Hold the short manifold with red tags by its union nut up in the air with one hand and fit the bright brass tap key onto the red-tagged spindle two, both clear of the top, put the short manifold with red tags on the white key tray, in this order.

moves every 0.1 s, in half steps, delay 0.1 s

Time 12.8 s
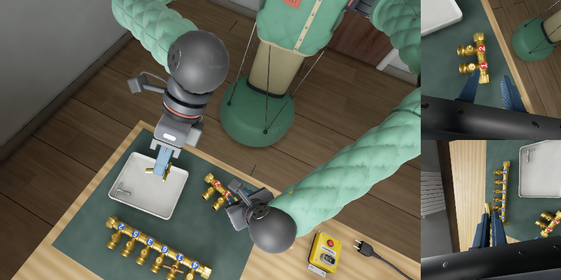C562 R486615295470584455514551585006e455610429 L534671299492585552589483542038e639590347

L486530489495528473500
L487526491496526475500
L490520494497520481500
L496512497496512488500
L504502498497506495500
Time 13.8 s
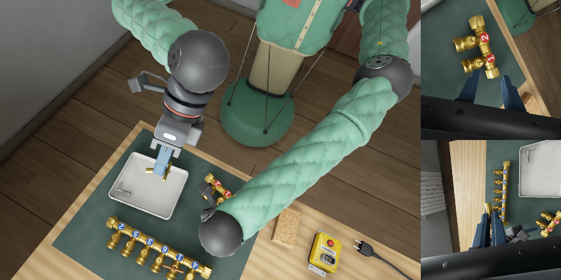C562 R486615295470584455514551585006e455610429 L529679296522585548591464522038e611603353

R504496500
R507496501
R507496501
hold
hold
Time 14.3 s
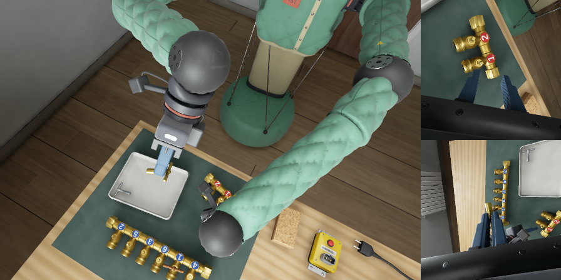C562 R487615295470584455514551585006e455610429 L530679296522585548591464522038e611603353

hold
L506502504498492496500
L509508504495484491500
L512512505494476488500
L512512505493472486500e487548497
L514514506492470484500e493550495
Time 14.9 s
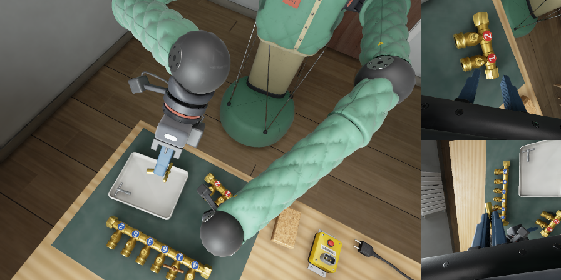C562 R486615295470584455514551585006e456610429 L530681296522585548586460532038e612602353

L514518506491470482500e491544500
L514516506491470482500
L513516507492470484500
L513518509495478489500
L513518509496486493500
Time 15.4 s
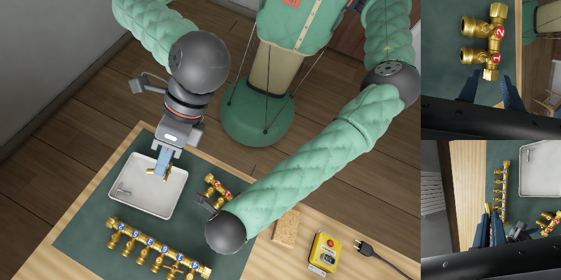C562 R486615295470584455514551585006e455610429 L533686297522585547566451557038e616604351

L512518510
L512518510
L510514511e492544497
L508508507e489548497
Le484546499
